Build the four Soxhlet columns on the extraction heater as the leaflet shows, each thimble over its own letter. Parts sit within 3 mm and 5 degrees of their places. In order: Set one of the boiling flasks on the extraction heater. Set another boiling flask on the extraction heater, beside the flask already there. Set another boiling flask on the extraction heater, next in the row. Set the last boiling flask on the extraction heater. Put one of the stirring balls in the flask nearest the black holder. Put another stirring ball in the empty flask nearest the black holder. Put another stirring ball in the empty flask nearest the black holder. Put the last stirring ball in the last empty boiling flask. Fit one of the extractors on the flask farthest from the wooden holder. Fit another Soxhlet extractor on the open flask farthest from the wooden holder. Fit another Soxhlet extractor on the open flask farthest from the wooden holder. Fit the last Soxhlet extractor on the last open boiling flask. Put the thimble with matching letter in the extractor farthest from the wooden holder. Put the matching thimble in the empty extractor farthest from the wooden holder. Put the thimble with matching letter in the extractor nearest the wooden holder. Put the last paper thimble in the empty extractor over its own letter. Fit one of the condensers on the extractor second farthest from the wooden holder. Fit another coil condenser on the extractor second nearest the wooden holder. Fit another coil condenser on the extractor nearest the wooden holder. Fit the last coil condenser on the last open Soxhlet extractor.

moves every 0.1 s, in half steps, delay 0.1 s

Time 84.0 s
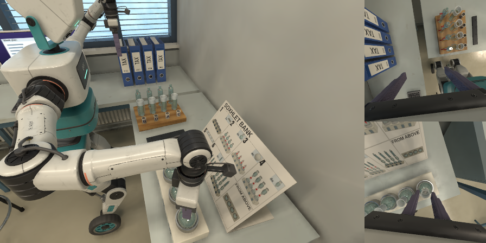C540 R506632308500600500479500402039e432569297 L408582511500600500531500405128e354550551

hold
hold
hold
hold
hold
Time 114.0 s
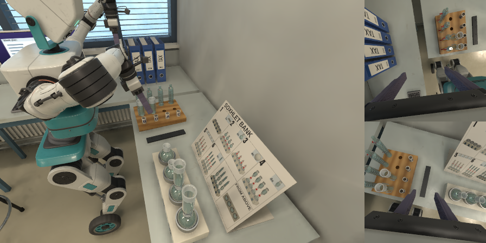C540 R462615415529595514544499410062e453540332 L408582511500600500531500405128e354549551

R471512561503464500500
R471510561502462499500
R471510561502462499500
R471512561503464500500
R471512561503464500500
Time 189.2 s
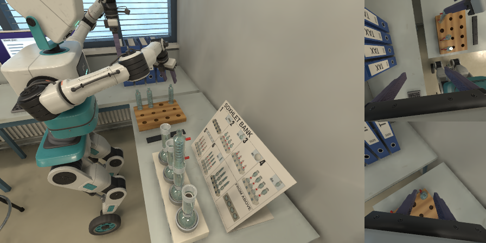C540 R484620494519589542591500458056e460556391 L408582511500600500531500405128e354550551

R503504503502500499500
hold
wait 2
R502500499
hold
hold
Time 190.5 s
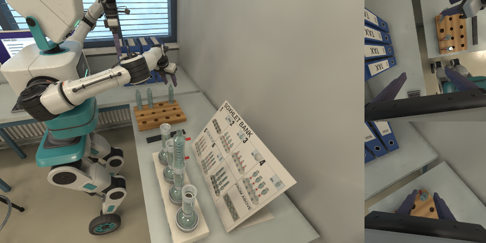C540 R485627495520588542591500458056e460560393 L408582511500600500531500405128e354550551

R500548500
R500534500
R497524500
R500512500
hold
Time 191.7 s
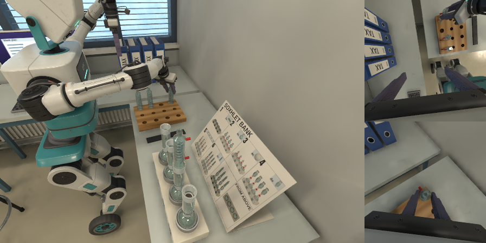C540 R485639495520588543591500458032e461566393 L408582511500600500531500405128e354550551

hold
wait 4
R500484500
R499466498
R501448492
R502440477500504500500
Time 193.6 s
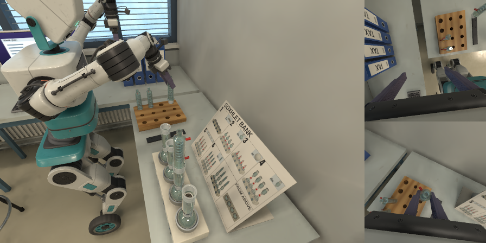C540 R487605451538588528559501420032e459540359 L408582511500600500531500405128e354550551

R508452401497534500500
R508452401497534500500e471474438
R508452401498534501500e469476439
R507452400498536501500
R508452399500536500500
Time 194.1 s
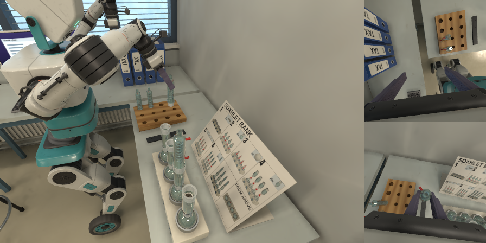C540 R489592425545588515531500405032e452533342 L408582511500600500531500405128e354550551

R508454399500536500500
R507456397498534501500
R507460397497534500500e467498452
R508464396497536500500e467500452
R507466394498536501500e470506452
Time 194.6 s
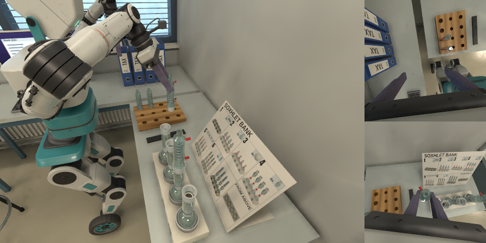C540 R491580397547588500499500400032e444532326 L408582511500600500531500405128e354550551

R507472391498536501500e473512452
R509478390498536501500e474518454
R509484390499534498500e474522457
R507488391499534498500
R506494395498530501500
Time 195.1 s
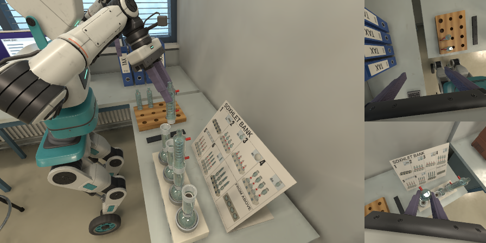C540 R492574368545588485468501405032e436537313 L408582511500600500531500405128e354550551

R506504405498524501500
R505514435497514500500
R503520463
R501514486
hold
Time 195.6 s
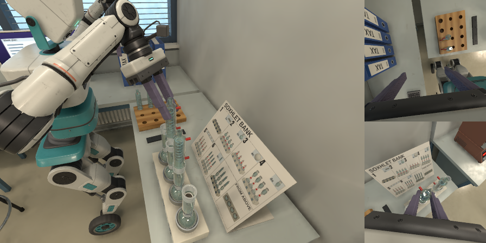C540 R493576350542588478455500411032e431545304 L408582511500600500531500405128e354550551

hold
R500500500
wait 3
R500510500
R500520500
R500524500
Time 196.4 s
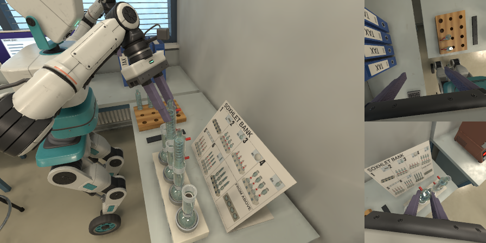C540 R493578350542588478455500411032e431546303 L408582511500600500531500405128e354550551

R500522500
R500522500
R498522501
R500520500
R500518500
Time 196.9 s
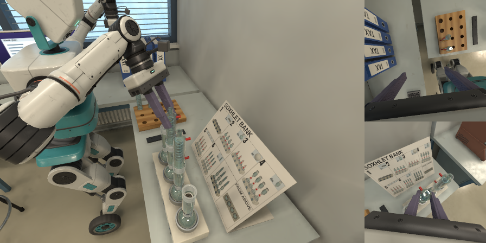C540 R493585350542588478455500411032e431550302 L408582511500600500531500405128e354550551

R500512500
hold
hold
R500502500500500500524
hold
hold
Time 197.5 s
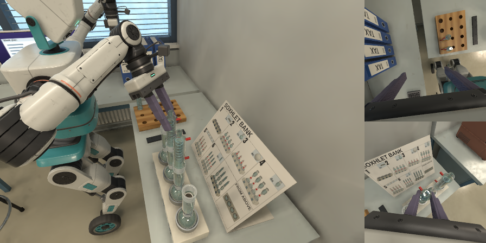C540 R493586350542588478455499411036e431550302 L408582511500600500531500405128e354550551

hold
hold
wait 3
R500480500e495484504
R500456503
R498428507501494502500
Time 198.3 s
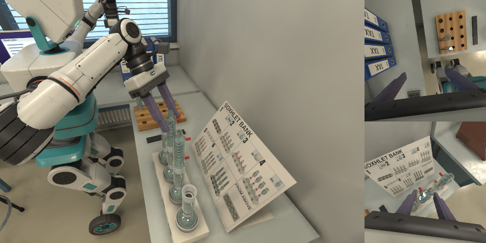C540 R493584350542588478455500411056e431549302 L408582511500600500531500405128e354550551

R495412510501486502500
R490412522500480500500
R483430538500474500500
R474468562500468503500e497472515
R465506579500466503500
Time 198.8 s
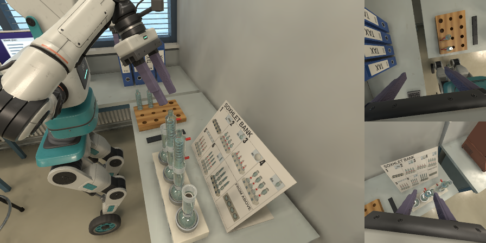C540 R490563357544589487471500404056e431540306 L408582511500600500531500405128e354550551

R460528589501464502500
R457536592501462502500
R456540593501460504500
R457542594501460504500e514486522
R457544594501462504500
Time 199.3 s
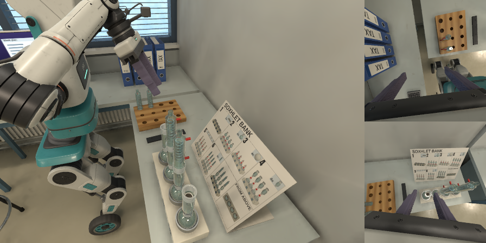C540 R479571381544590502506499400056e433537311 L408582511500600500531500405128e354550551

R456544593501462504500
R457546594501460504500
R458546593501460502500e524486540
R457546592501462502500
R456544593500462503500
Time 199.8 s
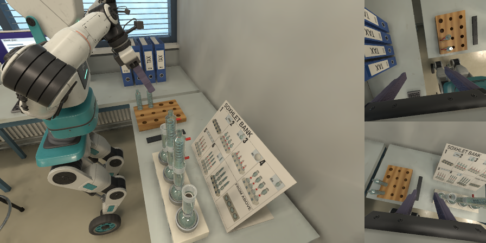C540 R468584406539591516541499409056e439533320 L408582511500600500531500405128e354550551

R457546594501460504500
R458546593501460504500
R457546592500460503500e530494569
R456546593500460503500
R456544593500462503500
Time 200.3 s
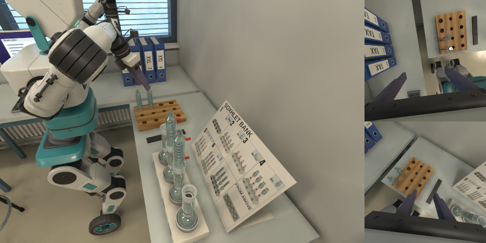C540 R456596432528592527571499430056e448530337 L408582511500600500531500405128e354550551

R457544594501462502500
R457544594501460502500
R457542594501460502500e518518587
R458542593500462500500
R459544590498462501500
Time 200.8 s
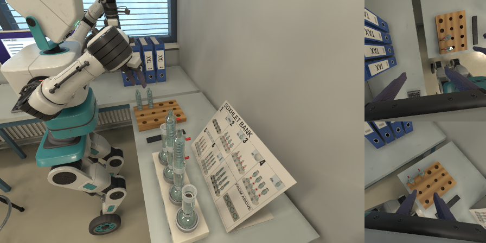C540 R444608457515593534591500460056e455533361 L408582511500600500531500405128e354550551

R459546587498466501500
R462546579501474502500
R476542555503484500500
R487534532502492499500
R498520513502498499500
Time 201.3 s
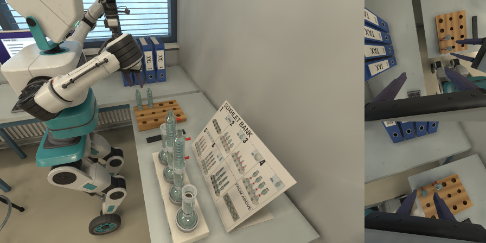C540 R435619476506594535598500483056e457541383 L408582511500600500531500405128e354550551

hold
hold
R500500500
hold
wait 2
R500514500
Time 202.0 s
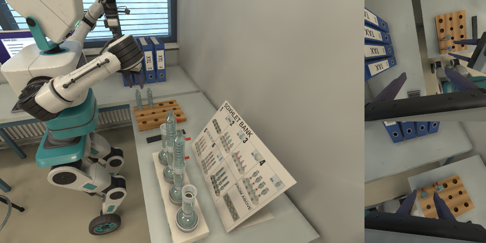C540 R435621477506593535598500483056e457542385 L408582511500600500531500405128e354550551

R500530503
R498548501
R500560500
R500558500e503518513
R500548500
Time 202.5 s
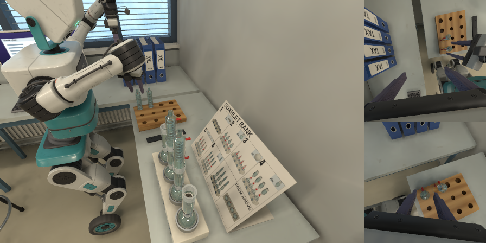C540 R435631477506593535599500483056e458546387 L408582511500600500531500405128e354550551

R500534500
R500524500
R500512500
hold
hold
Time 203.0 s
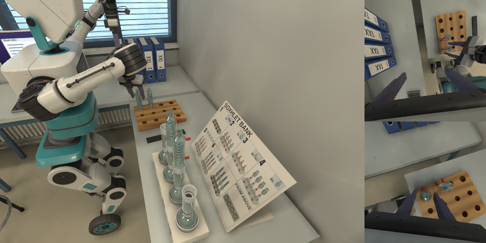C540 R435639477506593535599500483056e459549389 L408582511500600500531500405128e354550551

R499500498500500500460
R500500500500500500460
R500498500500500500460
hold
R500500500
R502500499500500500466
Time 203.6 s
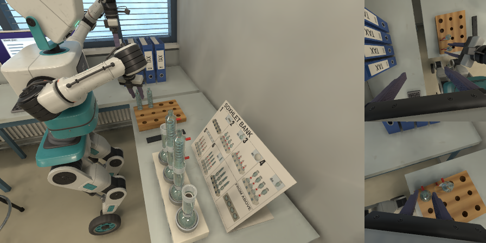C540 R435639477506593535599500483035e459549389 L408582511500600500531500405128e354550551

hold
hold
hold
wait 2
R500484500
R502466499
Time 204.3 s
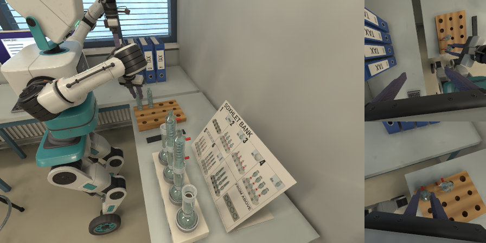C540 R435639477506593535599500483033e459549389 L408582511500600500531500405128e354550551

R505446490500504500500
R512436477500508500500
R525434452500520500500
R535440431500532500500
R539446419500536500500e492454423
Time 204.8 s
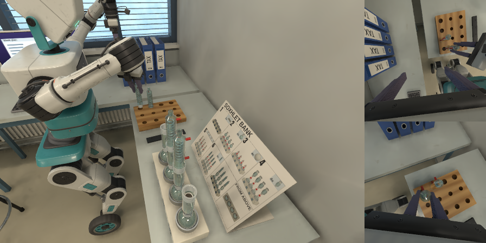C540 R439624470510593535596500472033e458540376 L408582511500600500531500405128e354550551

R541450418498538501500e488458424
R541452418497538500500e485466424
R541452418497538500500e482474423
R542452420500540500500e479476423
R542452420500540500500e476480426
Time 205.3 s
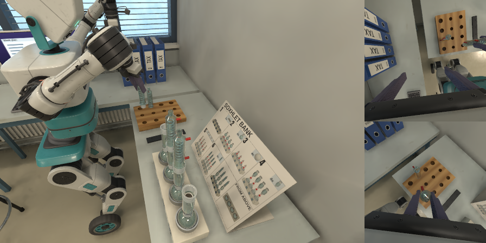C540 R450610447522593529580500440033e454531354 L408582511500600500531500405128e354550551

R541452418498540501500e474484430
R541450418498538501500
R544450418497538500500
R542452417497540500500
R542452420499540498500
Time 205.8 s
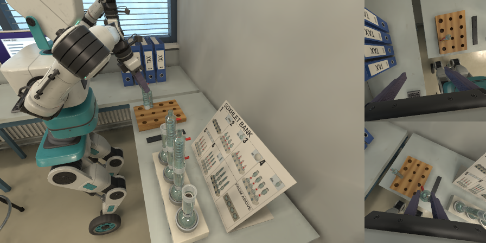C540 R459598427529593521557501418033e448529339 L408582511500600500531500405128e354550551

R541450418500540500500e469498448
R542452417500540500500e469500451
R542454417499538498500e472502458
R544456416497538500500e476506463
R545458414497540500500e479508466
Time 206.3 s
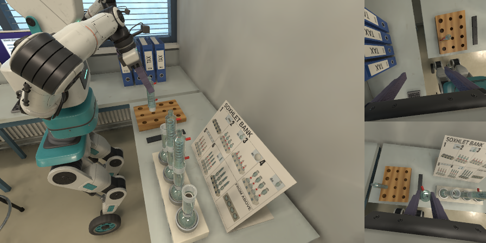C540 R470585405535593509524501403033e440530324 L408582511500600500531500405128e354550551

R544462413499540498500e481510469
R544466413499540498500e483510470
R544472413499536498500e485514473
R542482417497530500500e488516473
R532500439499520498500
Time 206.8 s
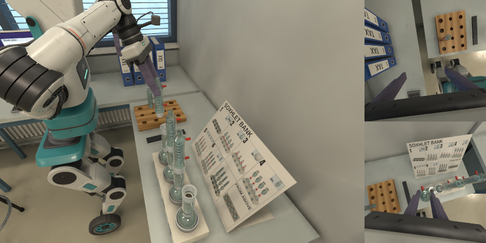C540 R481575381536593496488501401033e435533315 L408582511500600500531500405128e354550551

R520514465
R508514485
R502504496498500501500
R500500500
hold
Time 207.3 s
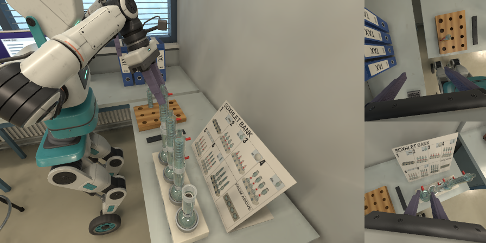C540 R486577372535593493479500402033e434537311 L408582511500600500531500405128e354550551

hold
hold
hold
R500508500
R500518500
R500524500
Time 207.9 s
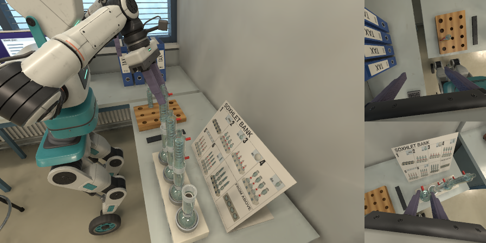C540 R486577372535593492479500402033e434537311 L408582511500600500531500405128e354550551

R500524500
R500522500
R500522500
R500522500
R500518500
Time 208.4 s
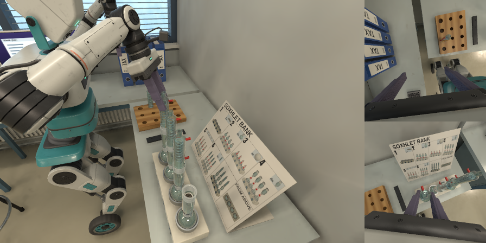C540 R486584372535593492479500402033e435540310 L408582511500600500531500405128e354550551

R500510500
hold
hold
R500502500500500500523
hold
hold
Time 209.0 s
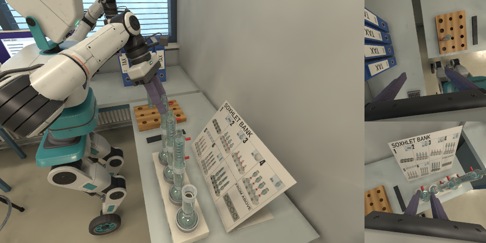C540 R486586372535593493479500402033e435541309 L408582511500600500531500405128e354550551

hold
hold
hold
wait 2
R500480500
R500458500
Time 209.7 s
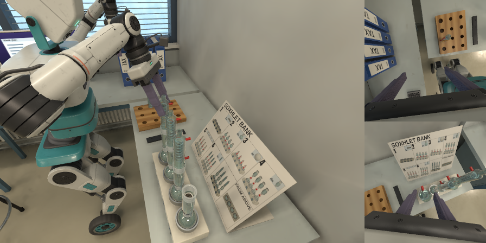C540 R486586372535593493479500402056e435541309 L408582511500600500531500405128e354550551

R498432504500492500500e490470513
R498416510500484500500
R495418515500476503500
R492434525500470503500
R488462539500470500500
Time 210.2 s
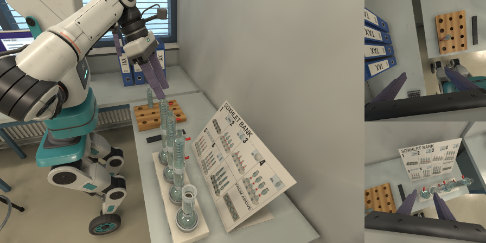C540 R486569374535594497490500400056e433534313 L408582511500600500531500405128e354550551

R485488550500472500500
R481510561500468503500
R479526571500464503500e511492519
R477534572500464503500
R474534572500462503500
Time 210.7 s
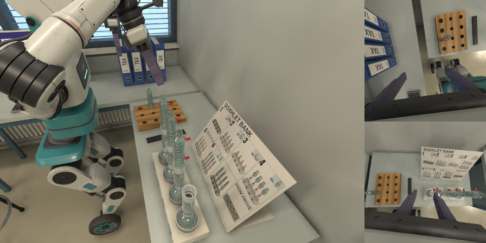C540 R481566388533594507521500402056e436531318 L408582511500600500531500405128e354550551

R477534572501462502500
R477536572501462502500
R476536570500462503500
R477536569500462503500
R479538571500464503500e523500533
